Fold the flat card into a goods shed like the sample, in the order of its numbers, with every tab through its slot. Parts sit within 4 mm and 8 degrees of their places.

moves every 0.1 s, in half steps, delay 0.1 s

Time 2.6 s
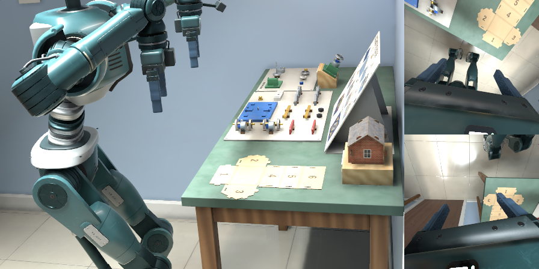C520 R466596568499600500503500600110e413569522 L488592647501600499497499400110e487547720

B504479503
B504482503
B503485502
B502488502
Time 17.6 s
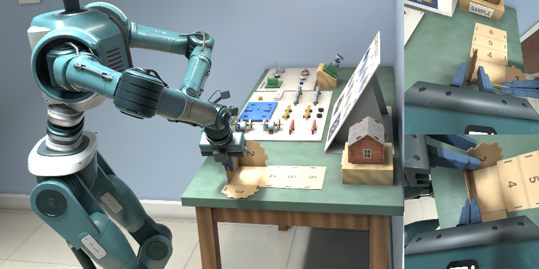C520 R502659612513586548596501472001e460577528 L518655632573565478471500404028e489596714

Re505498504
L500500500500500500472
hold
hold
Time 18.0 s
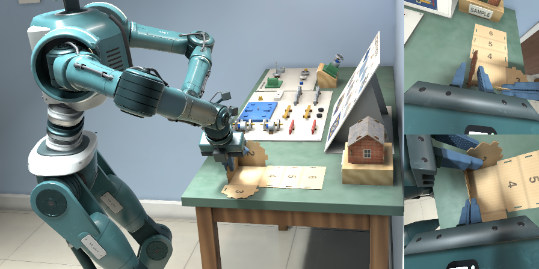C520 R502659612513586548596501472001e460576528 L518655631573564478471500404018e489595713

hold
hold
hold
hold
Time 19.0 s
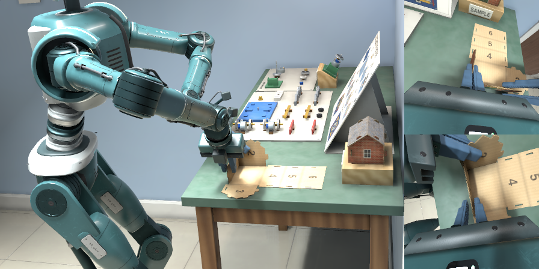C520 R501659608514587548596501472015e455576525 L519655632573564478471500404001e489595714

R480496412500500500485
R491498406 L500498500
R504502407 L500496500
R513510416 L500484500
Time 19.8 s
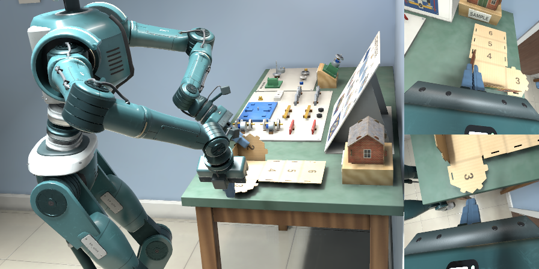C520 R501662577514586548596500472000e439577517 L518648631573564478471500404001e490591714

R509502520 L500496500
R506496520
R504490517
R504478512
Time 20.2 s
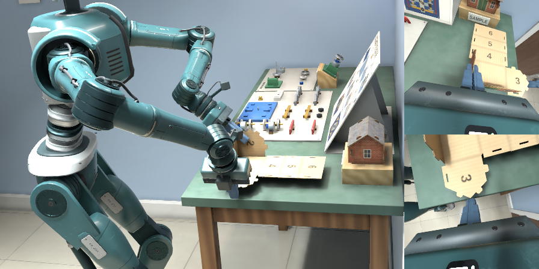C520 R503663581514587548596500472000e442577518 L518647631573564478471500404001e490591714

R502468511
R504462512503500498500
R505460518508500497500
R506462523511500498500
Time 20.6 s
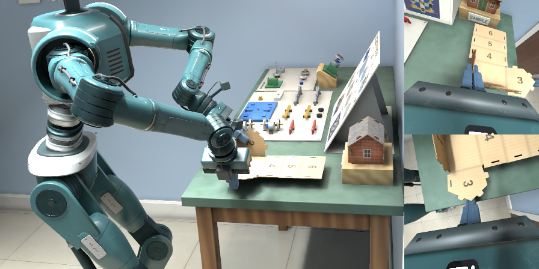C520 R504656583515586549596500472000e440575517 L518647631573564478471500404001e490591714

R509466528512500496500
R510474532
R508484533
R500494532
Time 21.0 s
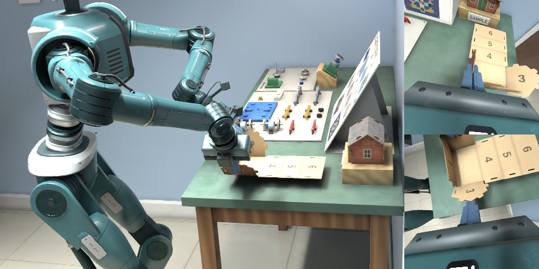C520 R506649590516582555596500472000e442574518 L518647631573564478471500404001e490591714

R489502530
R486508529
R488512528
R493510522
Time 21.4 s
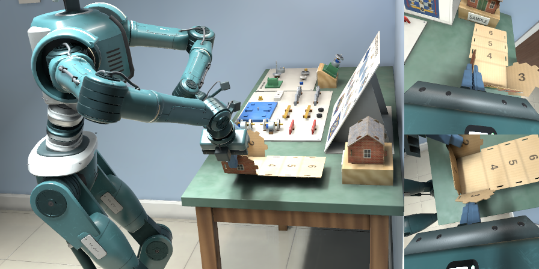C520 R504650596516582554596500472000e445575519 L518647631573564478471500404001e490591714

R497506517
R500504514
R504502512
R505500511e512494504
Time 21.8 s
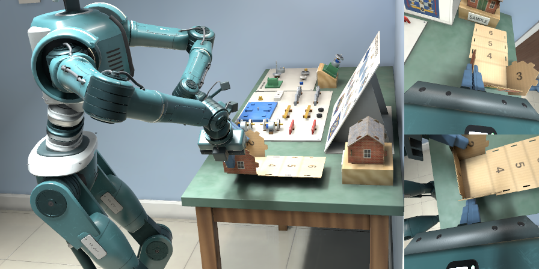C520 R503651600516582555596500472000e447575520 L518647631573564478471500404001e490591714

R504500509e511494505
R502498506e505498504
Re501500502
hold
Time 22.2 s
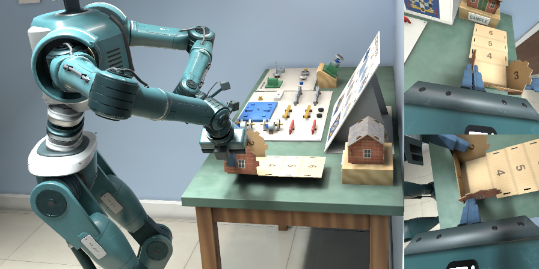C520 R504651601516582554596500472000e449574521 L519647632573564478471500404001e490591714

hold
R502500503
R502500506
hold
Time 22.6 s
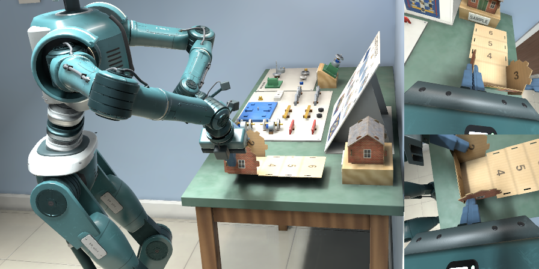C520 R504651601516582554596500471000e449574521 L519647632573564478471501404001e490591714

R501500504
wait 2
R499502484506496498500
R502506464511490498500
R525514456515488497500
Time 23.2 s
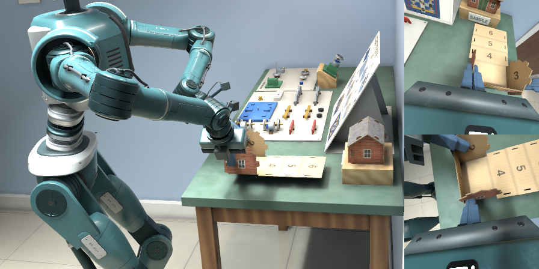C520 R504651599515581557596500474000e446576519 L518647631573564478471500404001e490591714

R551520458519488496500
R570530464523486494500
R579536470523486494500
R576538477523486494500
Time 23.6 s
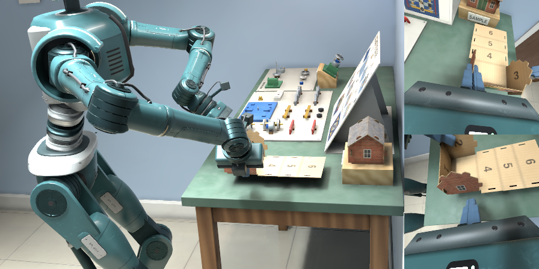C520 R516657591511571570599501483000e451585523 L518647631573564478471500404001e490591714

R569538487521486495500
R552528501513490498500
R535516512
R523506523
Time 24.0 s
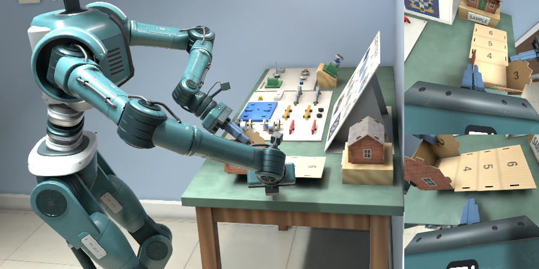C520 R529664589506561579600501492000e462595533 L518647631573564478471500404001e490591714

R515500529499500498500
R507492524 L500506500
R501482516 L500512500
R492478510e498478489 L499518498
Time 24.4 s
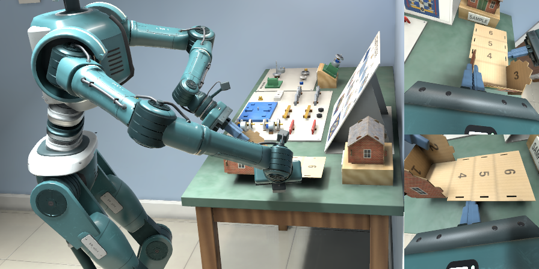C520 R532663595506561579600500492000e463594535 L519648632573564478471500404001e490592714

R487478509 L499522498
R482476510 L500522500
R480476509 L499520498
R478478508 L499518498
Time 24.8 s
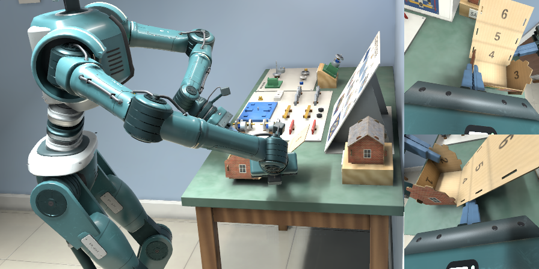C520 R528658596506561579600500492000e461590531 L519652632574563477472499404001e489594714

R477484506 L500516500
R477490506 L501510502
R477492506 L501504502
R479496505
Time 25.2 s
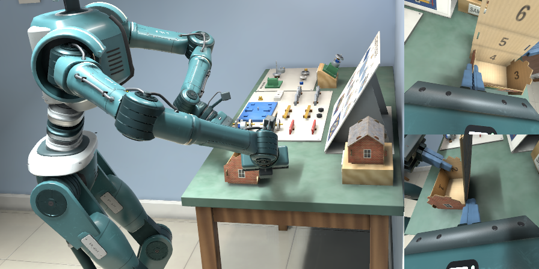C520 R524655598506561579600500492000e457588528 L518655631573564477470499405001e489595714

R483500504
R483502504
R483502507 L504504502
R487502506
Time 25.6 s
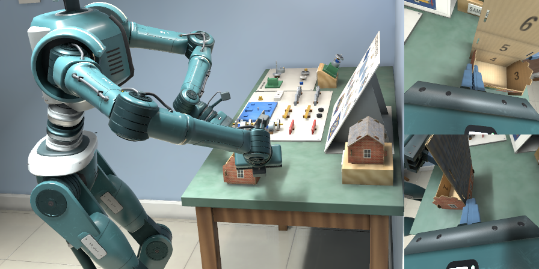C520 R520655598507561579600499492000e455587526 L518655631573564476469499405001e489595714

hold
hold
hold
R511494502498502501500
R524484500495506503500
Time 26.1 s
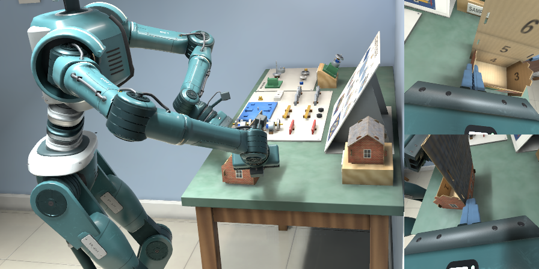C520 R520655598507562578600499491000e455587526 L518655631573564476469499405002e489595714

R526468509492514503500
R518456519489520502500
R508450533487522502500
R500456542487520502500
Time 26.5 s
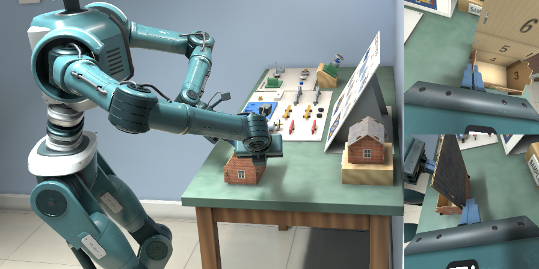C520 R524647602515567573598500479000e457579526 L518655631573564477471500404001e489595713

R488476532492514503500e506462501
R478496518e498480497
R474506508e491494494
R476510507e491500494
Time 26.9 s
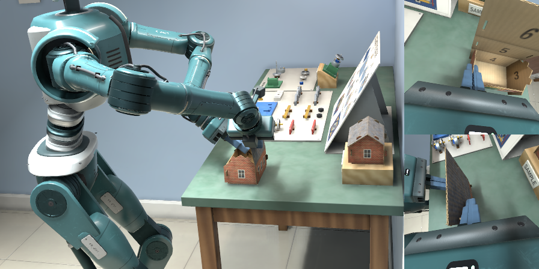C520 R521642607520571568596500471000e456574525 L518655631573564477470500405001e489595714

R478514508e495502496
R480518506
R485518506
R488518504
